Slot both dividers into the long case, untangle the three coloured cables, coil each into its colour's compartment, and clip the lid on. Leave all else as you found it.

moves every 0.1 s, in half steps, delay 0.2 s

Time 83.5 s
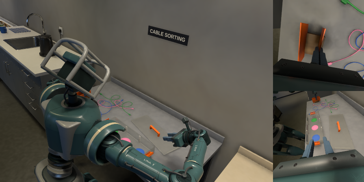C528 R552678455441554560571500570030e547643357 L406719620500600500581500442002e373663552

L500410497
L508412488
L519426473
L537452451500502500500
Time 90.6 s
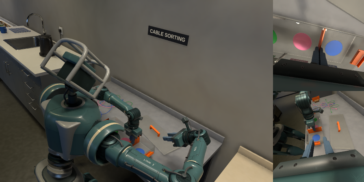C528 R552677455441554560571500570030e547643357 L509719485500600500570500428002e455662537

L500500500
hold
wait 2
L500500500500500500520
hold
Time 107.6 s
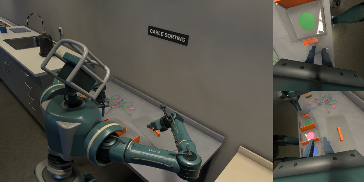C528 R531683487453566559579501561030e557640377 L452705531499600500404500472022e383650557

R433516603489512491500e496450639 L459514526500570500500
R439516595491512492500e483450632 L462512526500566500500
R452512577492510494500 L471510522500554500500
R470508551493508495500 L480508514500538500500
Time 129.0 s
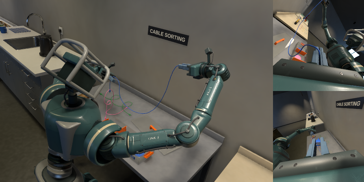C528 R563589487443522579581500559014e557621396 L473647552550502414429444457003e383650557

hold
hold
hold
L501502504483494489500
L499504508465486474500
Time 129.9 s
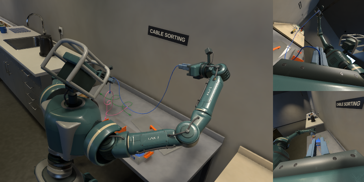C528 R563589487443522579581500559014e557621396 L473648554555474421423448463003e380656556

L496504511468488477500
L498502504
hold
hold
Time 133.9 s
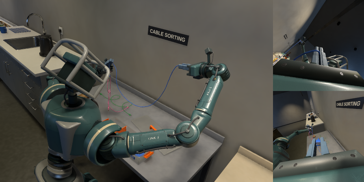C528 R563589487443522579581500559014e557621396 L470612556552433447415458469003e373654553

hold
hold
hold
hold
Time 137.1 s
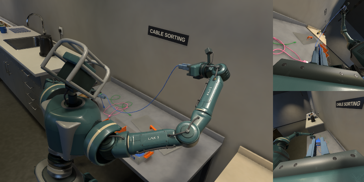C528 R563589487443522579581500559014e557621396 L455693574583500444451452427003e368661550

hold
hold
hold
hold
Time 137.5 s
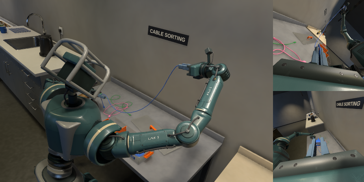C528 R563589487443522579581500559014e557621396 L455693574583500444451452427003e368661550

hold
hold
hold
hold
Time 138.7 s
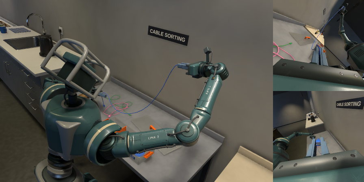C528 R562588489443522579581500559014e557621397 L457687570581499441450447432003e367659550

R479496541499498498500 L545382442472516513500e502472506
R478496542499498498500 L546380443472518513500
R478496542497498500500e490482529 L548376442470518514500
R478494542497498500500 L548378442470518514500
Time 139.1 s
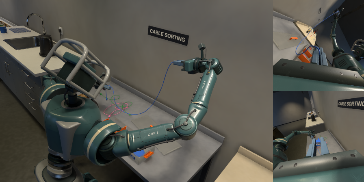C528 R557588498441524577580500560014e556619403 L467663558574494433449431450003e367654551

R473492543499498498500 L549382441472516513500
R469494547499500498500 L554384439469514513500
R463492549499500498500 L560390437468510511500
R456490553497502497500 L564392433465508508500e545482517
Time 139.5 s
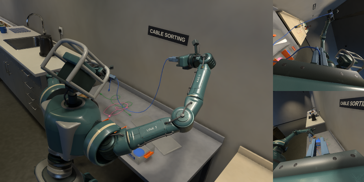C528 R552586507440526576579500562014e554615411 L478637546566486426451417472003e373651554

R450488555497504497500 L569398432464504510500
R441488557496506498500 L574404430462502508500
R435488559497506500500 L579408426462500508500
R434486561499506498500 L580412428461498506500
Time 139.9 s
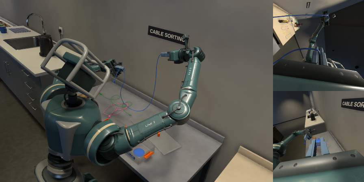C528 R542584518442528577580500560014e551612418 L492614532563472428457410497003e383647558

R432486559499506498500 L582416429461496506500
R433486551497506497500 L575426437465496505500
R434484534497502497500 L564438452471496506500
R427480496495490497500 L546460477483496504500
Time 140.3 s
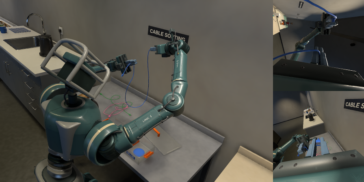C528 R528582531446530578582500557014e546607426 L509596516565457438461410521003e401646560

R420480460493478495500e485474494 L528484500493498501500
R419486435495470497500 L519496510
R426500421500468500500 L516498513
R439526418508468509500 L513490513
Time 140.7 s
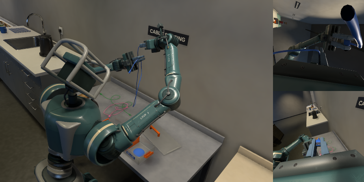C528 R512578528440535572577500564014e542602428 L518588512567452443463412531003e414645559

R452554423515472518500 L512482511
R466586437519476526500 L512468511
R475614451520482527500e559622448 L511458509
R481630474514488520500e540612461 L504446505
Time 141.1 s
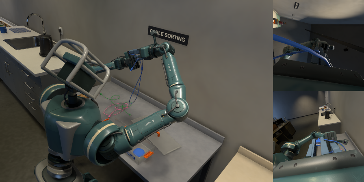C528 R500585512424524560562500579014e550609419 L520586514567452443463412531003e416643559

R482636491507494512500e525598474 L498440501
R482640500 L497436500
R483640501501498502500 L499436498498500501500
R484642503501500502500 L499436498
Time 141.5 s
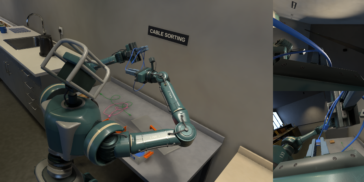C528 R495612507418508556556500583014e559633410 L521574515567452443462412531003e418635558

R484644503503500503500 L497436500
R486642502503500503500e493584488 L499436498
R486642502501498504500e487582490 L497436497e500444482
R484640503 L497436497
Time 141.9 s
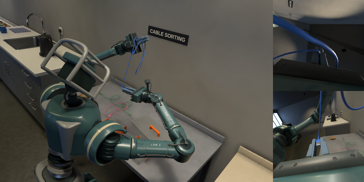C528 R492641508417505556556500583014e560652407 L521561515567451444463413531003e419625556

R484636503501500502500 L499436498
R486628502501500502500 L499442498
R490606501501500502500 L499454498
R494564499 L500478500
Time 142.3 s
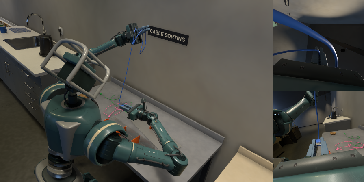C528 R488670508417501556556500583014e556670406 L520547515567451444463413531003e419615552

R503520497497500497500 L501510502
R513468494494500492500 L501554502
R522428489494500490500 L501590502
R530400486493500488500e534408487 L503620503
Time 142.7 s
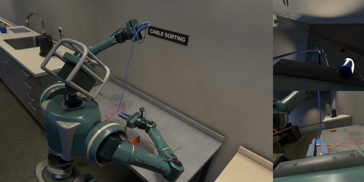C528 R488681507417502556556500583014e552679405 L520545514567452444463412531003e420611551

R534388482491500486500 L503634503
R536384480490500485500 L503640503
R534382482490500485500 L503640500
R534384482491500486500 L503638500e485596507
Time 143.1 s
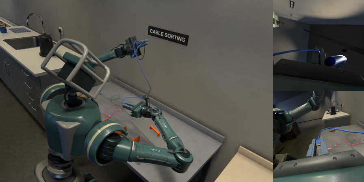C528 R494659504418514555556500583014e559661402 L521571515567452444463413531003e418629557

R534382482491500486500 L503638500e483588501
R529382491491502486500 L502634499
R521386506490504488500e493416519 L497622497
R510396534492510491500 L492594491
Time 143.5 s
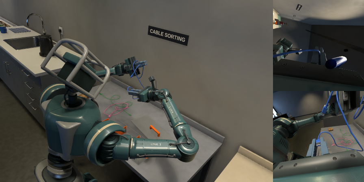C528 R502635500420526554556500583014e561643400 L521601515567451444463413531003e415650559

R503412557494516492500 L486564486
R513434578496520495500 L488540489
R532454588499524496500 L495526494
R553482589502526499500 L503512500
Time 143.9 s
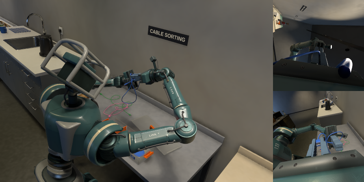C528 R504614509427535559563501578014e558626408 L519619513567451444463413531003e411664557

R565508581504526502500 L504504502
R568544576509526508500 L503500500
R561576564515524511500e514552504 L497498497
R548606548516520513500 L495494494
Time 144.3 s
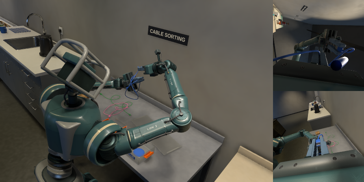C528 R515612527438534571576500566014e555621418 L519621513567451444463413531003e410666557

R534624529516514513500 L493490495
R519634510512508508500 L496484495
R510638499509504505500 L497478497
R503638495507500505500 L499474498
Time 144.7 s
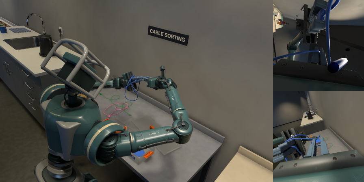C528 R524635536446521581583501556014e558636418 L518620512567452444463413531003e410666557

R503638495505498503500 L500476500
R503632495505500503500 L500478500
R502622496505500503500e480584491 L500478500
R502594496 L500482500
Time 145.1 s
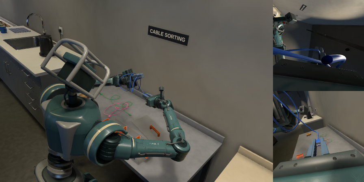C528 R525664534445515582583500555014e558658415 L518615512567452444463412531003e410663557

R500560497501500502500 L500490500
R500528500 L500496500
R500510500
hold
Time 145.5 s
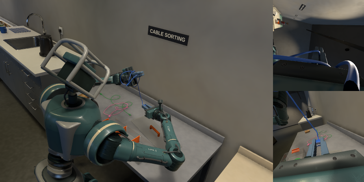C528 R525681534445512583583500555014e554672413 L518612512567451444463413531003e411661558

hold
hold
hold
hold
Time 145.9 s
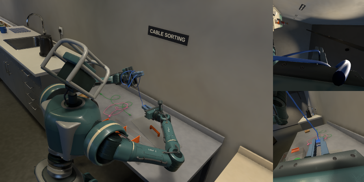C528 R525682534445512583583500555014e554673413 L518612512567451444463413531003e411661558

hold
hold
R500500500500500500516
hold
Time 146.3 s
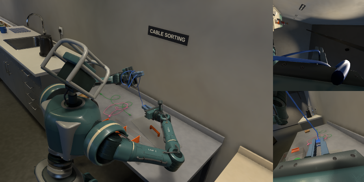C528 R525682534445512583583500555014e554673413 L518612512567451444463413531003e411661558

hold
hold
R505500493
R515496477
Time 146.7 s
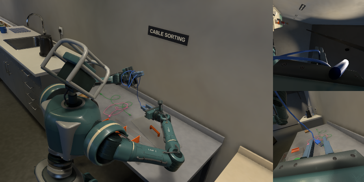C528 R525682534445512583583500555030e554673413 L518612512567452444463413531003e411661558

R528494456
R543490436
R550488419499498498500 L499500498
R552486410497496497500 L499500496501500502500
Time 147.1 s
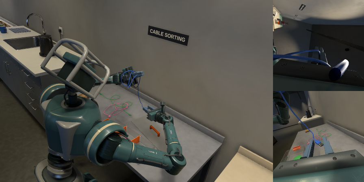C528 R530681527445512583583500555030e555673409 L518612512567452444463413531003e411661558

R551486402493496495500 L499502490504504502500
R546486396489494491500 L499506480504508502500
R542484394485492489500 L500510472505510503500
R538484390483490486500 L498510460508514504500
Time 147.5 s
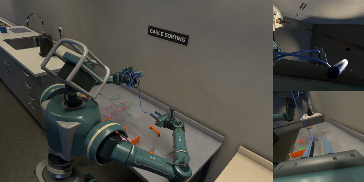C528 R540678508444517581582500557030e556669392 L518612510566453442464412530003e411660558

R537484388483490486500e491448430 L500512450511518507500
R537484388483490486500e486450433 L499516443512520508500
R538484390480488485500 L497520434515522508500
R538484390480488485500 L497522427515526508500
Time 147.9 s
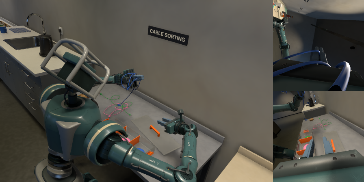C528 R549675484441532575578499562030e555659375 L518615501561459432471409529003e413656558

R539484387483490486500 L497522422516528510500
R539484387484492487500 L496522420518530509500
R538482395488492489500 L494522421519530510500
R532486413491494492500 L495524426516528510500
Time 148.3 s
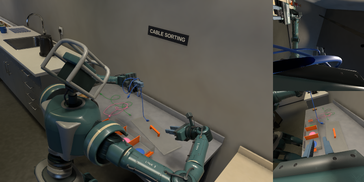C528 R557671460441547565574500568030e550651363 L517619486549471418482404523003e420649558

R521492441 L496522430515526508500
R511496473 L496520433515524508500e544460481
L495516441514520507500
L497514453511518507500
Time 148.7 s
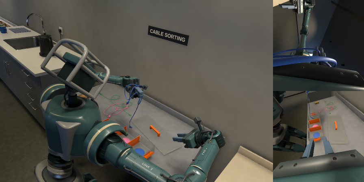C528 R562669444441553561572500570030e546647355 L516624470532484407492401514003e430642555

L498512463509516505500
R500500500 L497510471508512504500
L499506480504506502500
L498504488501504502500
